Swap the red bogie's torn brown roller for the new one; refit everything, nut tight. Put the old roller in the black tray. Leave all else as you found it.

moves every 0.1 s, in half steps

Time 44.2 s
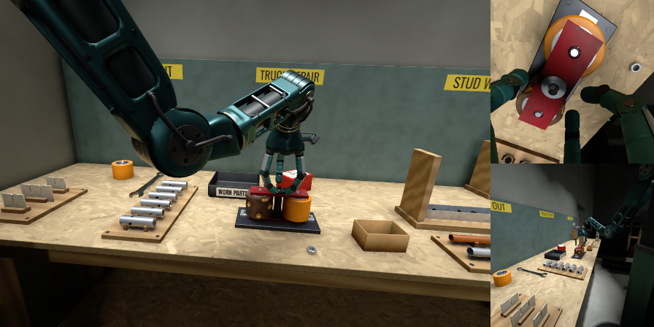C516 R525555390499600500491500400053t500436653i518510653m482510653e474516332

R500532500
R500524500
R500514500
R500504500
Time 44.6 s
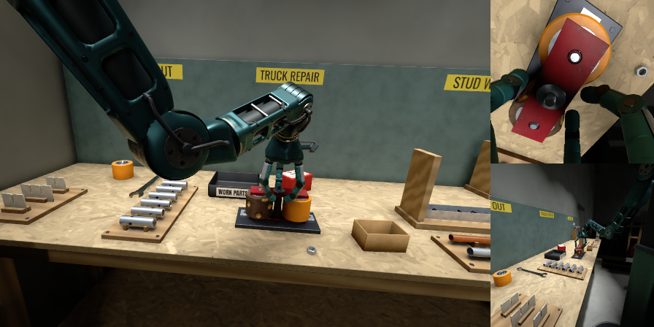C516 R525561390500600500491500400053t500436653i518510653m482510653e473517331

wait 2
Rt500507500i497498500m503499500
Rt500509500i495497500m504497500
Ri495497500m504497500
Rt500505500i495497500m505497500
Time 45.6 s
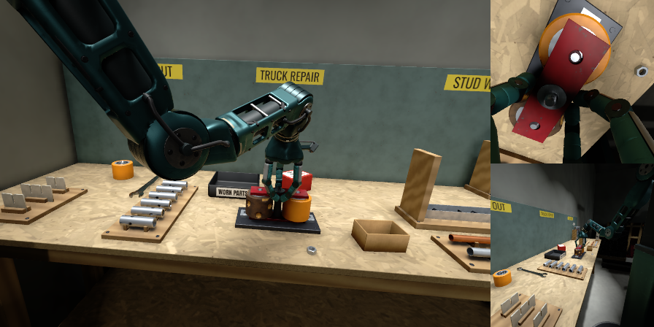C516 R525561390500600500491500400033t500444653i508504654m492505653e473517331

Rt500500499i497498499
Rt500516498i483490488m516490489
Rt500531494i469482472m530483474
Rt500541488i461477457m538478459
Ri462478459m537479461
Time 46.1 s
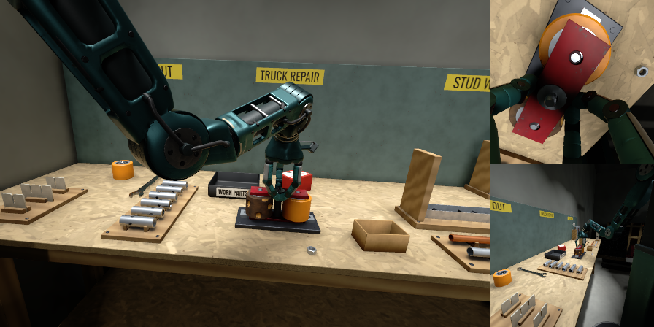C516 R525561390500600500491500400025t500449652i505503652m495503651e473517331

Rt500540488i461477459m538478461
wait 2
R499486498m538478460
R500472497i461477458
R503454495
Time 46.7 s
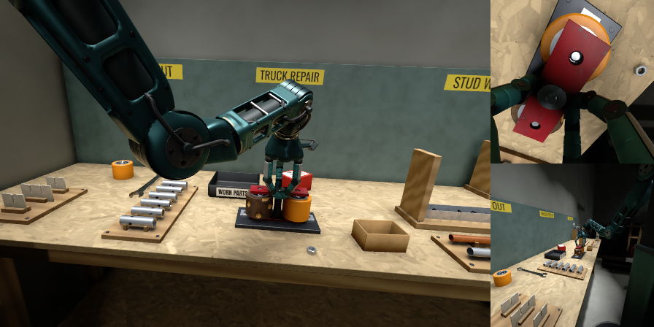C516 R525559390500600500491500400025t500449652i505503652m495503651e474517332

R506446485502500499500
R519452454
R533462424
R543478405
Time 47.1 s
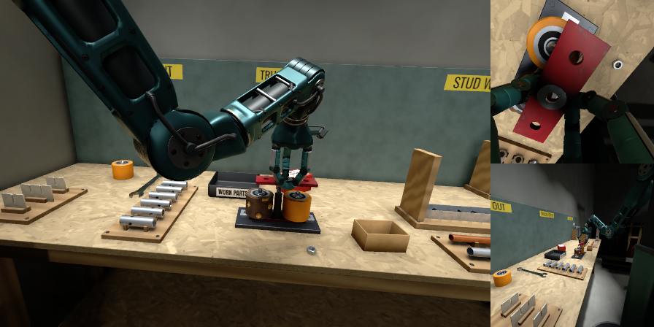C516 R529549381500600500491500400025t500449652i505503652m495503651e476516329

R547494402
R543514405
R538534414
R526564440
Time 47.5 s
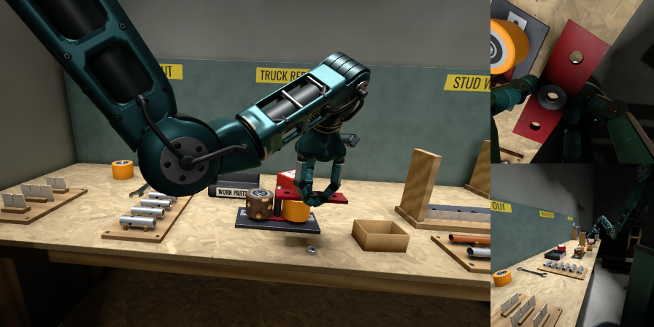C516 R538552361500600500491500400025t500449652i505503652m495503651e479518320

R515586467
R504592486
R500584497
R500562503
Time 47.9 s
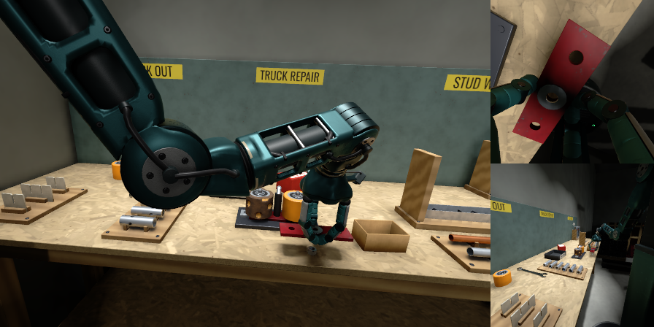C516 R540571357500600500491500400025t500449652i505503652m495503651e476519317

R498542501
R500526500
R499520498
hold
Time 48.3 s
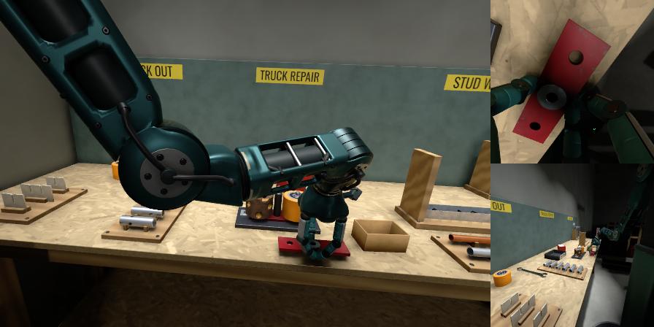C516 R540579357500600500491500400025t500449652i505503652m495503651e476520317

hold
hold
R500500500t500514498i474485477m524486479
Rt500477499i508505500m491505500
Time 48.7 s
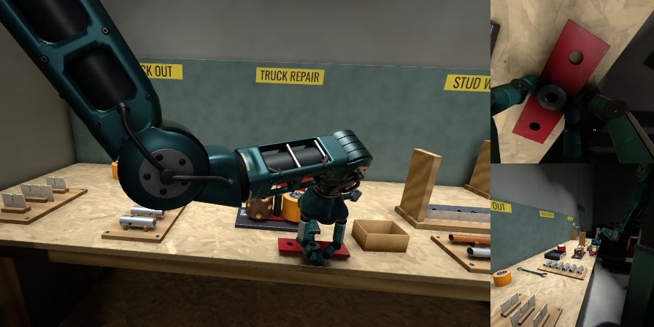C516 R540579357500600500491500400026t500448652i505503652m495503651e476520317

Rt500473497i509505500
Rt500470494i509505499m491505499
Rt500497499i510506500m488507501
Rt500511503i512507501m487507502
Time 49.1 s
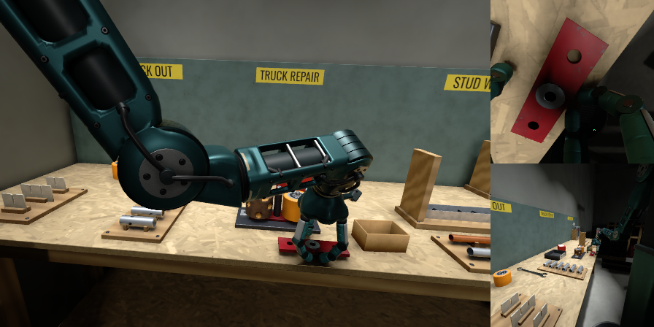C516 R540579357500600500491500400060t500424649i516509651m483510651e476520317

Rt500515504i513508501m486508502
Rt500509502i514508501m485508501
Ri515508501m485508501
Rt500502500i512507500m489506500
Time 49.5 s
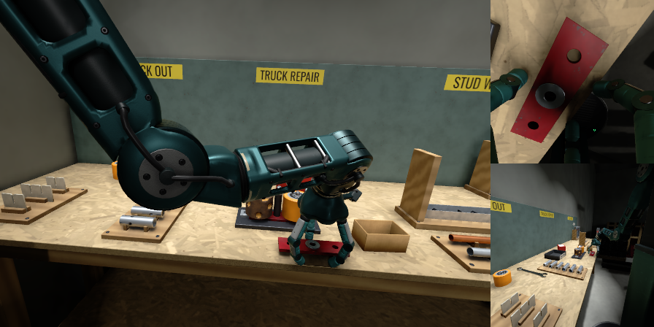C516 R540579357500600500491500400075t500435652i531518652m467519653e476520317

hold
hold
R500488500t500510500i509505500m491505500
R500472500t500508500i510506500m490506500
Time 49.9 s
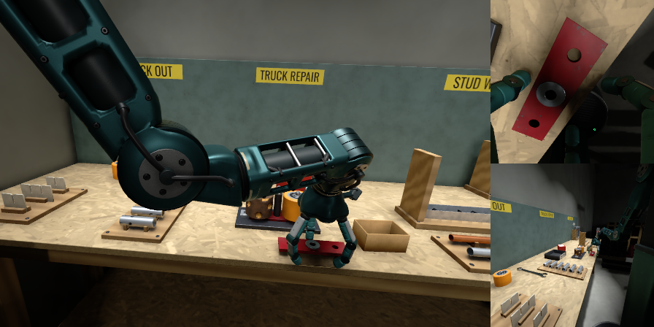C516 R540577357500600500491500400087t500442652i542524652m458524653e476520317

R500454500
R498438501
R498418501i502501500
R495406507500502500500
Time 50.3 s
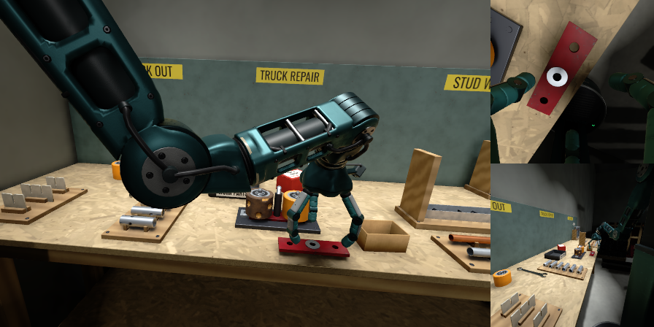C516 R540563357501600501491501400094t500444652i548528652m452528653e477519317

R482412528500508500500
R465430552498512501500
R452458571498516501500
R446482583500518500500
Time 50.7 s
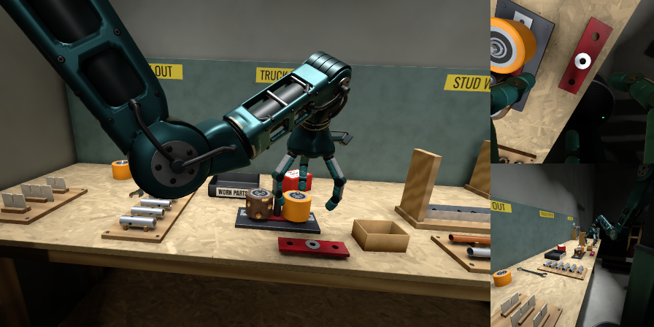C516 R532550369501600500481500402094t500444652i548528652m452528653e476519322

R442496587500520500500
R442500587500520500500
R443502585501520502500
R445508584501520502500
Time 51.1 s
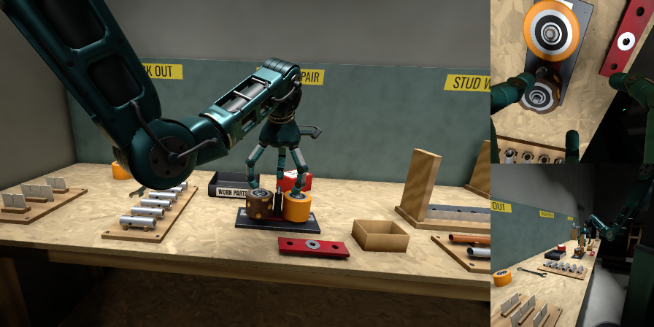C516 R520550387500600500467500406094t500444652i548528652m452528653e469519329

R452526573500516500500
R463544556502512499500
R479554531
R492554509
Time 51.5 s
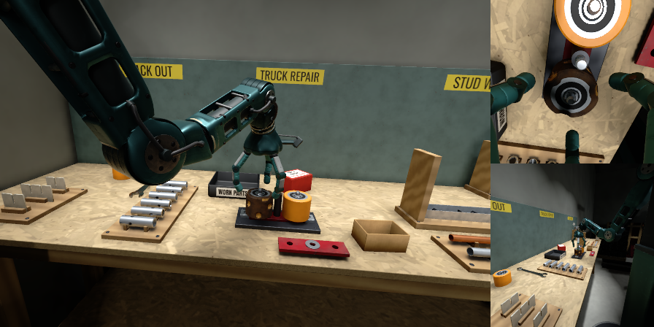C516 R513559397500600500460500408094t500444652i548528652m452528653e465520333

R500546500
R502532499
R502516499500502500500
hold
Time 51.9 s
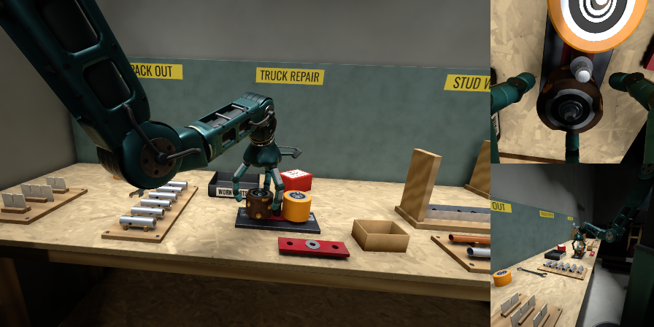C516 R513565397500600500460500408094t500444652i548528652m452528653e463521332

R500500500
R500500500
Rt500503500i497499500m502499500
Rt500505500i496497500m504498500
Rt500505500
Rt500505500i496497500m504498500
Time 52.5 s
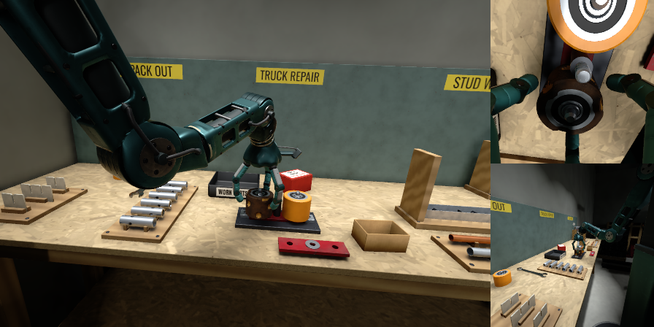C516 R513565397500600500459500409087t500449652i545526652m455526653e463521332

Rt500505500i496497500m504498500
Rt500505500i496497500m504498500
Rt500505500i496498500m504497500
Rt500505500i496498500m504497500
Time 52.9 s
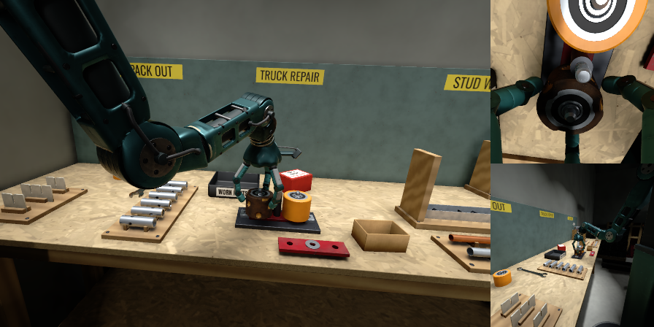C516 R513565397500600500459500409076t500454652i540523652m459524653e463521332

Rt500501500i496498500m504497500
Rt500499500i496498500m504497500
Ri496498500m500500499
Rt500501500i499500500m501499500
Rt500515497i482490495m519489495
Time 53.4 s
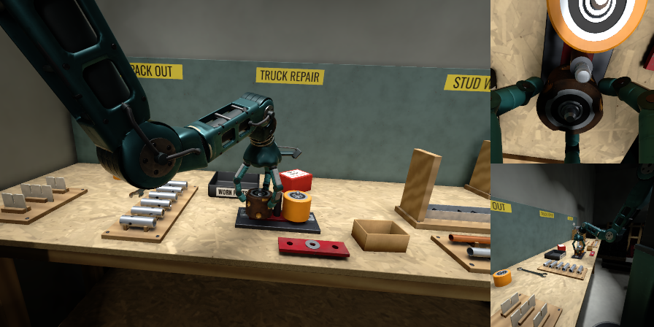C516 R513565397500600500459500409071t500455652i536521653m461522652e463521332

Rt500530491i466480485m535480485
Rt500538485i456475474m545474474
hold
hold
Ri458476475m544475475
hold
hold
R501496502
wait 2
R500482500
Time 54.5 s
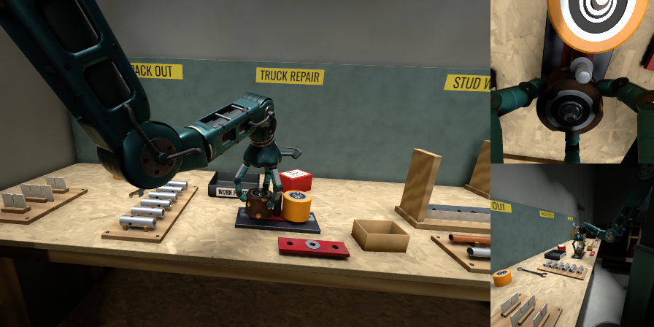C516 R513565397500600500459500409066t500457652i534520652m463521652e463521332

R500464500
R500438500
R500414500
R500402500
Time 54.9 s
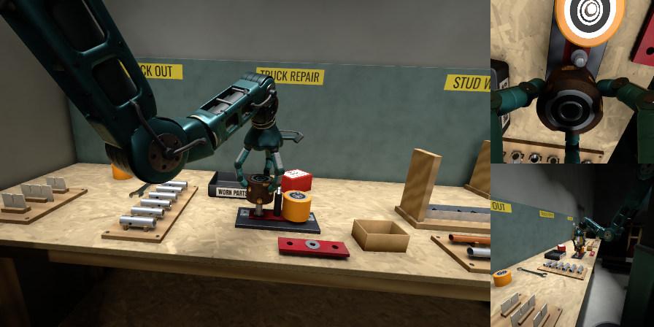C516 R513553397500600500459500409066t500457652i534520652m463521652e465519334

R499406498
R500422500
R500446500
R499470498
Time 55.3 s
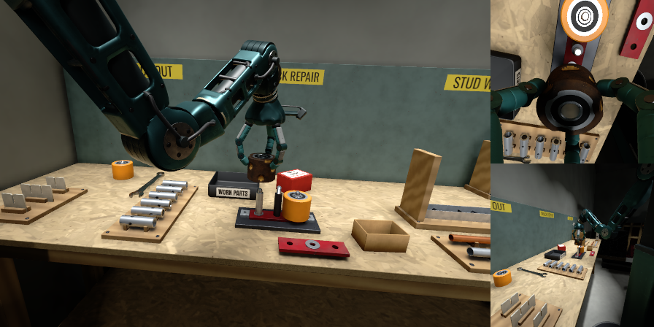C516 R513540397500600500459500409066t500457652i534520652m463521652e469516338

R497486500
hold
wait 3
R500494497
R499496496
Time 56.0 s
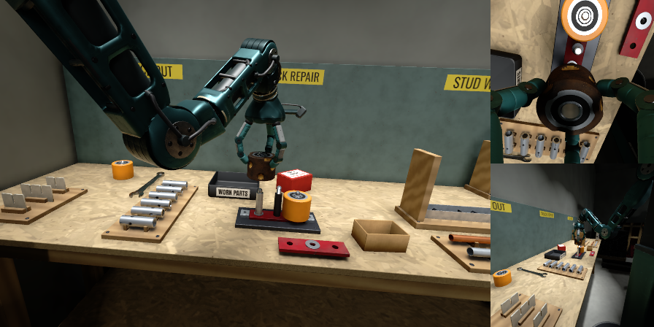C516 R513539397500600500459500409066t500457652i534520652m463521652e469516338

hold
hold
hold
B500500502
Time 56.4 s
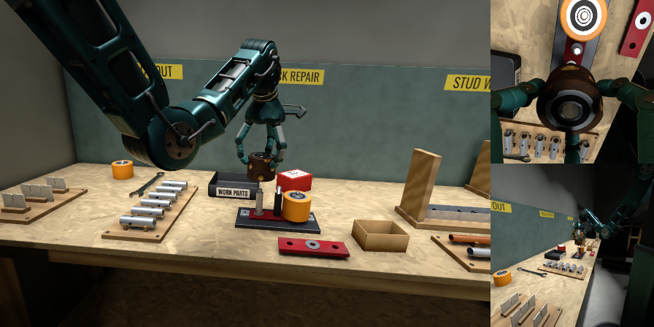C516 R513539397500600500459500409066t500457652i534520652m463521652e469516338

B501500507
B502500515
B503500524
R498494501 B504500532
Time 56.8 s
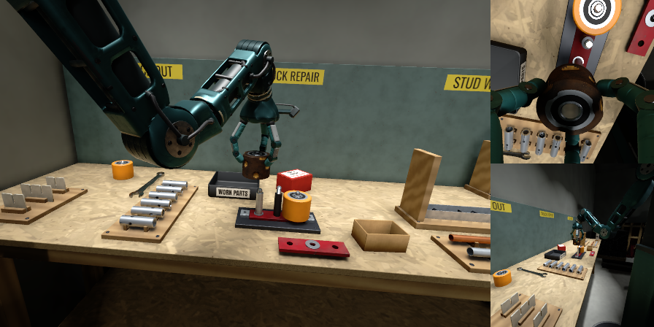C516 R509539402500600500464500407066t500457652i534520652m463521652e468516340

B505500539
B506500546
R497494500 B507500552
R497494500500498500500 B508500559
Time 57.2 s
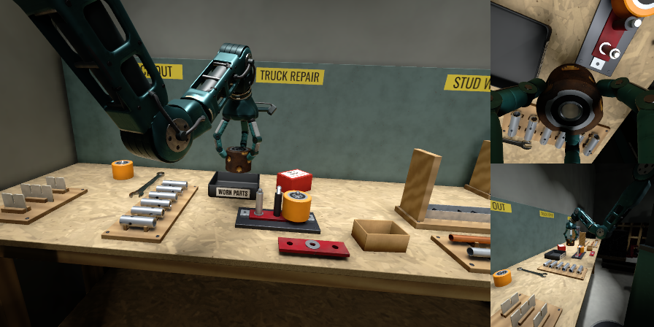C516 R496539414500600500478500403066t500457652i534520652m463521652e465516347

B509500565
B509501570
B509501574
B510501577
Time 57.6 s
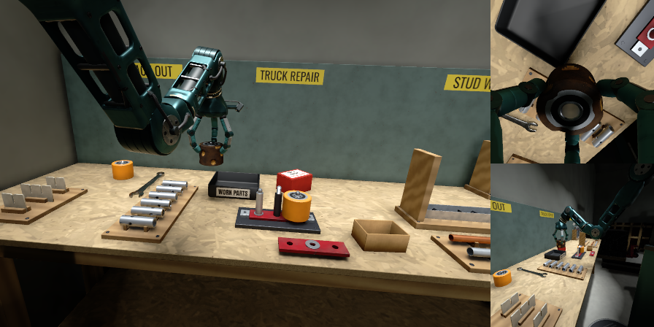C516 R474539429500600500499500400066t500457652i534520652m463521652e458516356

R496492498 B511501580
B511501583
Ri457477475m545475475 B511501585
Ri457477475m545475475 B511501586
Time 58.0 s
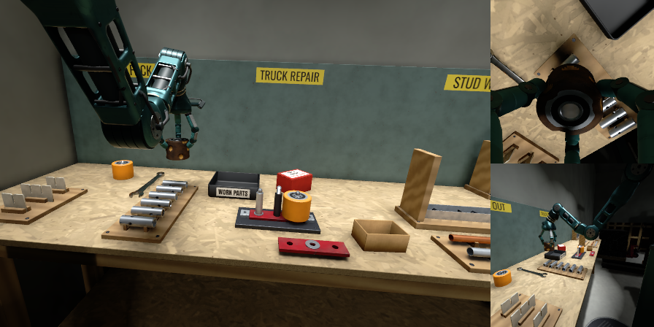C516 R445539440500600500524500403066t500457652i534520652m463521652e447516365

Ri457477475m545475475 B511501586
Ri457477475m545475475 B511501584
Ri457477475m545475475 B511501583
Ri457477475m545475475 B511501581
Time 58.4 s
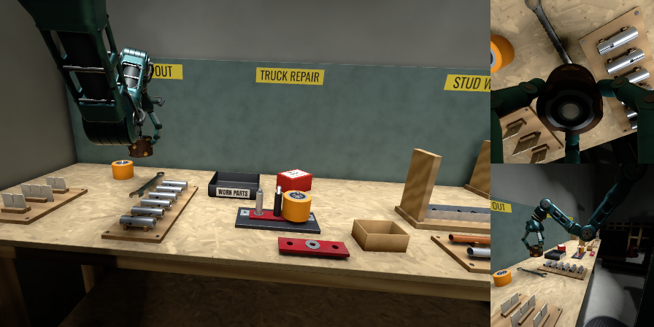C516 R413539443500600500547500412066t500457652i534520652m463521652e434516372

Ri457477475m545475475 B510501578
Ri457477475m545475475 B510501573
Ri457477475m545475475 B509501569
Ri457477475m545475475 B509501564
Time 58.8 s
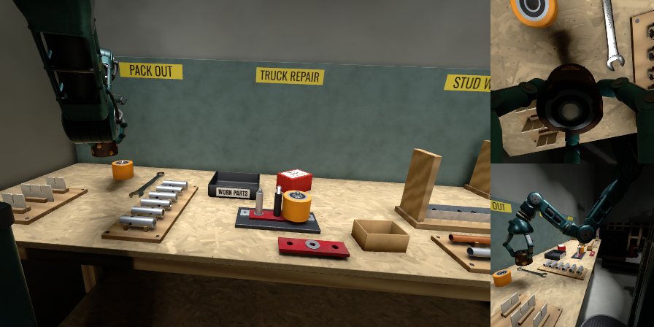C516 R387539440500600500565500424066t500457652i534520652m463521652e422516375

Ri457477475m545475475 B508501559
R503494500i457477475m545475475 B507501552
Ri457477475m545475475 B505501545
R503492497i457477475m545475475 B505500538
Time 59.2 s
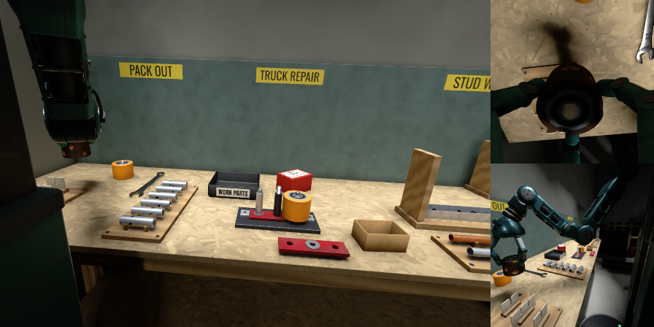C516 R369539435500600500575500434066t500457652i534520652m463521652e413516375

R503492497i457477475m545475475 B504500532
Ri457477475m545475475 B503500524
Ri457477475m545475475 B502500516
R503492500501502502500i457477475m545475475 B501500508
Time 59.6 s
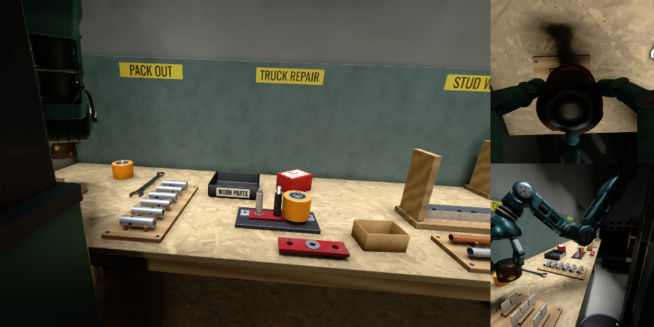C516 R362539431500600500579500439066t500457652i534520652m463521652e408516375

Ri457477475m545475475
Ri457477475m545475475
Ri457477475m545475475
Ri457477475m545475475
Ri457477475m545475475
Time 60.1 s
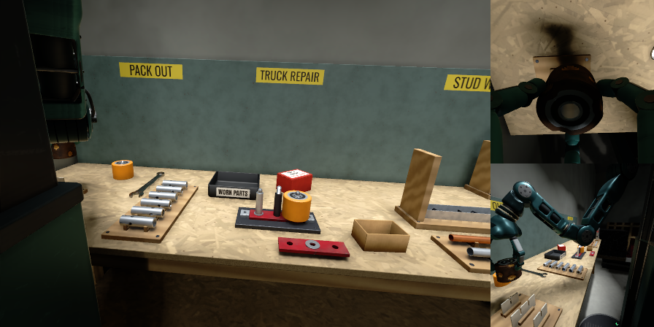C516 R362539431500600500579500439066t500457652i534520652m463521652e408516374

Ri457477475m545476475
Ri457477475m545476475
Ri457477475m545476475
Ri457477475m545476475
Ri457478475m545476475
R507494499i457478475m545476475
R525492502i457478475m545476475
R549492503500502500500i457478475m545476475
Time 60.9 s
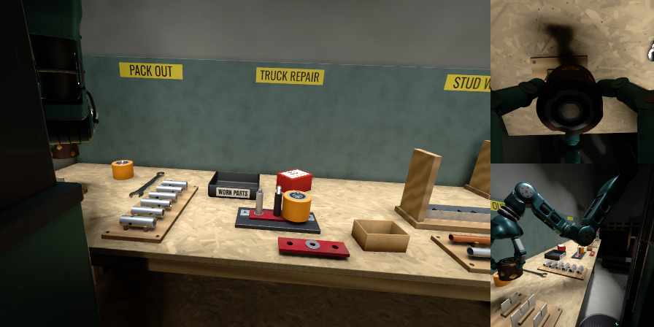C516 R365539432500600501579501439066t500457652i534520652m463521652e410516374

R574490509500504500500i457478475m545476475
R594490511500504500500i457478475m545476475
R605488512500506500500i457478475m545476475
R608490512500506500500i457478475m545476475
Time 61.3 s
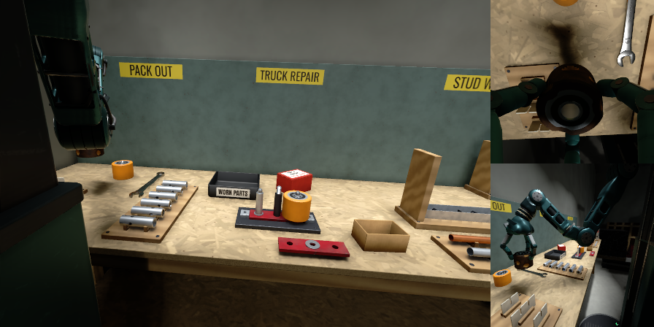C516 R385538434500600501577501436066t500457652i534520652m463521652e418519374

R610490514500506500500i457478475m545476475
R608490512499504498500i457478475m545476475
R608490512499504498500i457478475m545476475
R610490514500504500500i457478475m545476475
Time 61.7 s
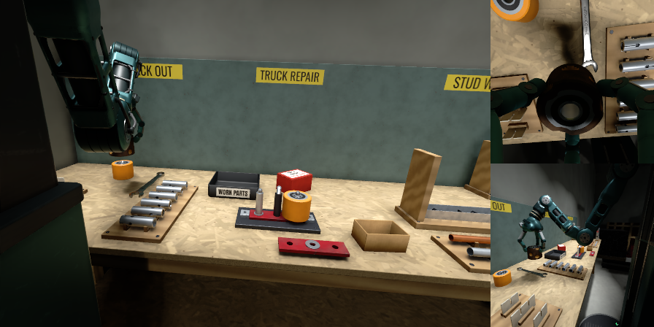C516 R408537437499600500574500433066t500457652i534520652m463521652e428521374

R611490512500506500500i457478475m545476475
R611490512499506498500i457478475m545476475
R610490514499506498500i457478475m545476475
R610490514502506499500i457478475m545476475
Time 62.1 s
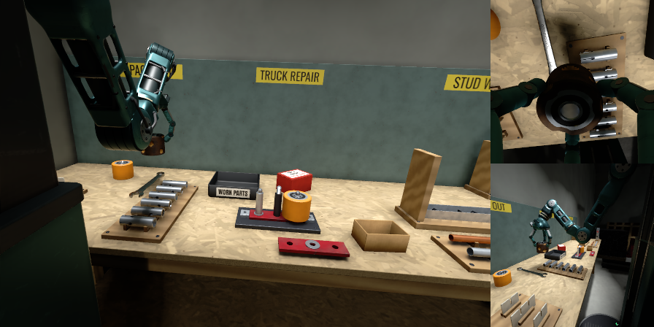C516 R431536440499600500571500430066t500457652i534520652m463521652e438520376

R608490512502504499500i457478475m545476475
R608490512500504500500i457478475m545476475
R608488512500506500500i457478475m545476475
R608488512499506498500i457478475m545476475
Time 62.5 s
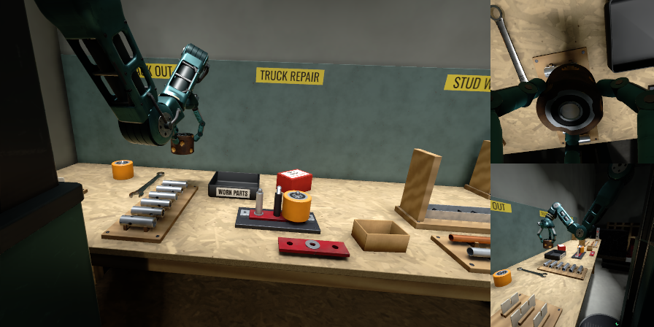C516 R455535443499600500569501427066t500457652i534520652m463521652e448517379

R608490512500506497500i457478475m545476475
R610490514502504499500i457478475m545476475
R610490514500504500500i457478475m545476475
R607488513500506500500i457478475m545476475
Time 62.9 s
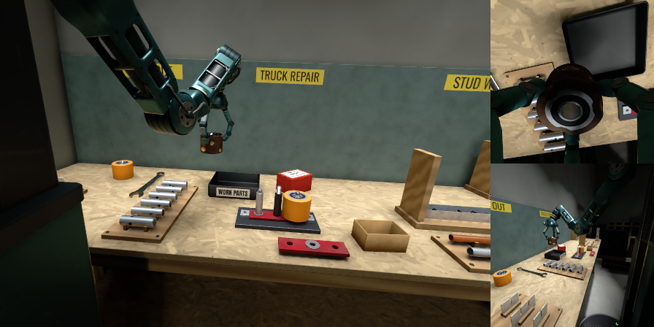C516 R478535446499600500566500425066t500457652i534520652m463521652e460511383

R597488511i457478475m545476475
R584488508502504499500i457478475m545476475
R563490508i457478475m545476475
R539490504i457478475m545476475
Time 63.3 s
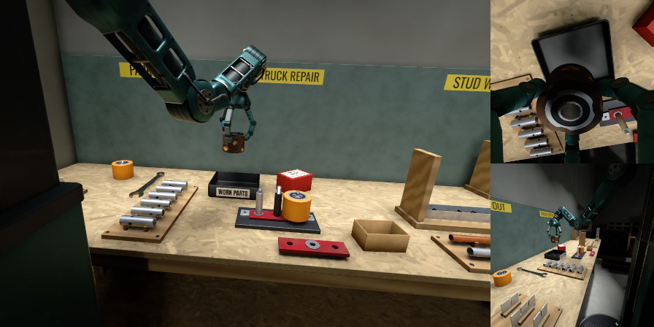C516 R495534448499600500564500424066t500457652i534520652m463521652e470504386

R517492502500502497500i456478475m545476475
Ri456478475m545476475
R499494498500500500500i456478475m545476475
Ri457478475m545476475
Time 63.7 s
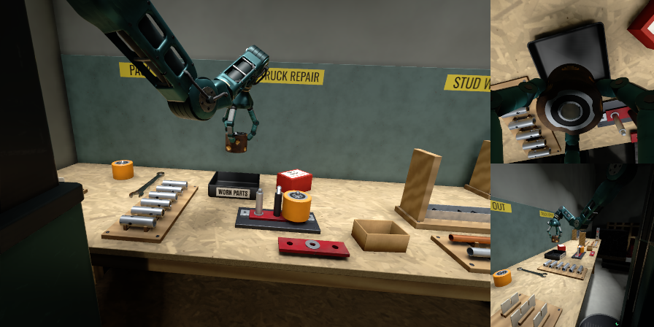C516 R496534449500600500564500423066t500457652i534520652m463521652e471503386

Ri457478475m545476475
R499492498i456478475m545476475
Ri456478475m545476475
R496492498i456478475m545476475
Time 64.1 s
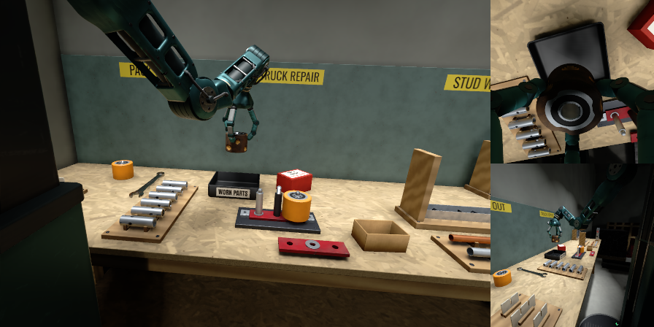C516 R496534449500600500564500423066t500457652i534520652m463521652e472503387

R496490498i456478475m545476475
Ri456479475m545476475
Ri456479475m545476475
Ri456479475m545476475
Ri456479475m545476475
R499500498i456479475m545476475e500506500
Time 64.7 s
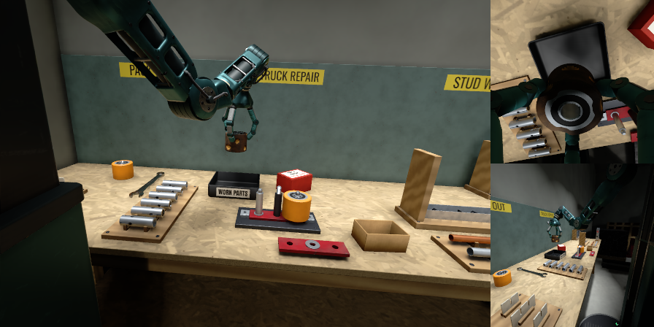C516 R496533449500600500564500423066t500457652i534520652m463521652e471503387

R499514498i456479475m545476475e500518500
R499530498i456479475m545476475e500534500
R499542498i456479475m545476475e500544500
R499548498i456479475m545476475e499546498
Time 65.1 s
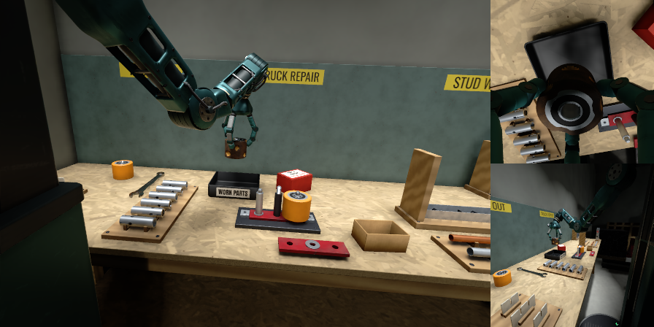C516 R496539449500600500564500423066t500457652i534520652m463521652e471510386

R499542498i456479475m545476475e500542500
R500536497i456479475m545476475e500540500
R500530497i456479475m545476475e501540502
R499528498i456479475m545476475e503540503
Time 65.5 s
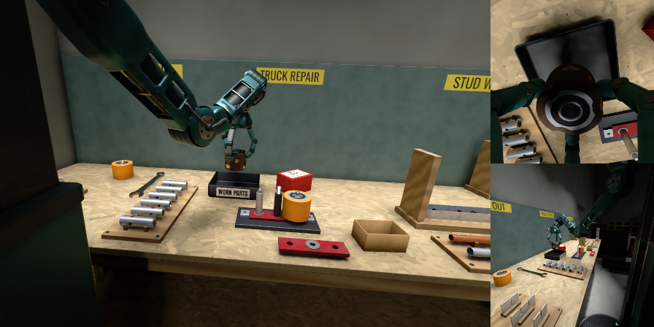C516 R496550448500600500564500423066t500457652i534520652m463521652e471519386

R500516500i456479475m545476475e504532505
Ri456479475m545476475
Ri456479475m545476475
Ri456479475m545476475
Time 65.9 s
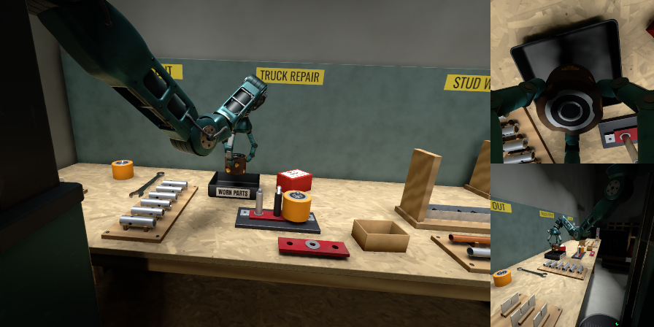C516 R496553449500600500564500423066t500457652i534520652m463521652e472523387

Ri456479475m545476475
Ri456479475m545476475
R499502498i456479475m545476475
R500518497i456479475m546476475
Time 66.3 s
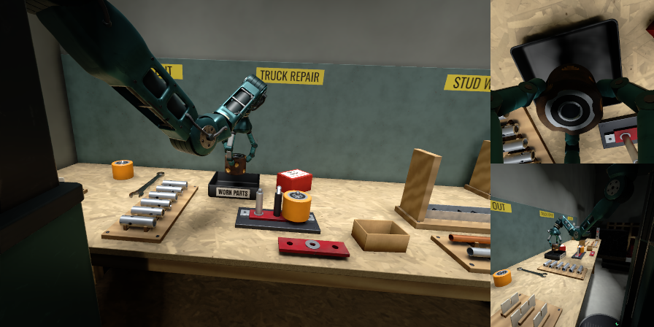C516 R496554449500600500564500423066t500457652i534520652m463521652e471523387

R500534497i456479475m546476475
R500548497i456479475m545476475
R499552498i456479475m546476474
R499542498i456479475m545476475
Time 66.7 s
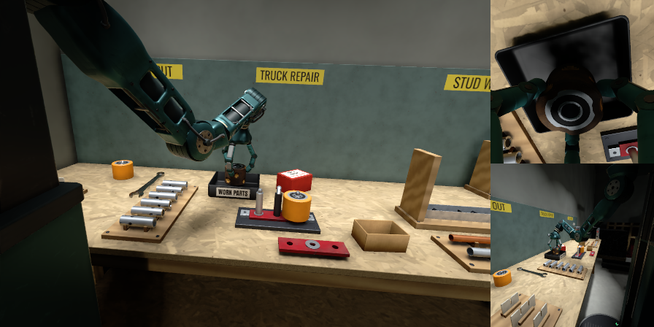C516 R496564448500600500564500423066t500457652i534520652m463521652e470526384

R499528498i456479475m545476475
R499516498i456479475m546476475
R500510497i456479475m546476474
R500502497i456479475m546476474
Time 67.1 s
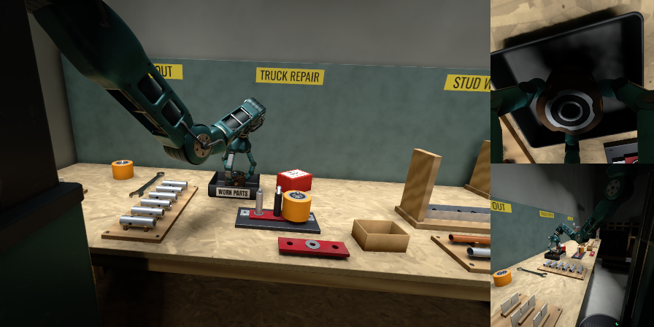C516 R496570448500600500564500423066t500457652i534520652m463521652e469527383

Ri456479475m546476474
Ri456479475m546476474
Ri456479475m546476474
R500502500t500523494i471487489m530485489
Rt500504499i495497499m506497499
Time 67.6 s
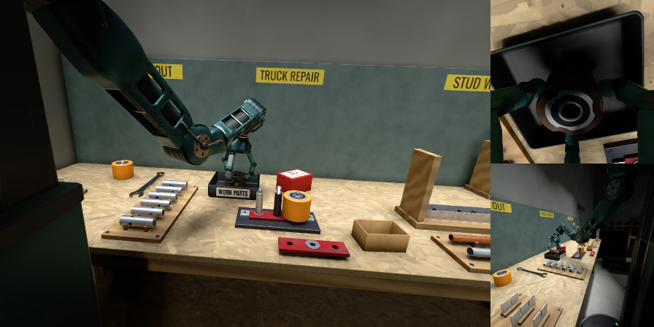C516 R496570448500600500564500423066t500457652i534520652m463521652e469527383

Rt500499500i501500500m499500500
Rt500499500
Rt500499500i501501500m499501500
R500500500500502500500t500498500i501501500m499501500
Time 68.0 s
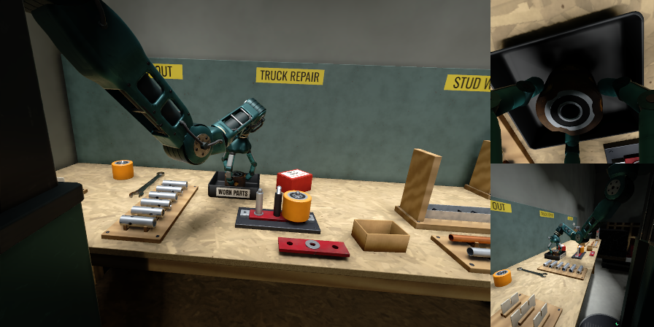C516 R496570448500600500564500423072t500455652i536521652m461523652e469527383

R499494498t500493500i509505500m494503500
R499476498t500488500i513507500m490506500
R496454501t500492500i510506500m492505500
R490428503m496502500
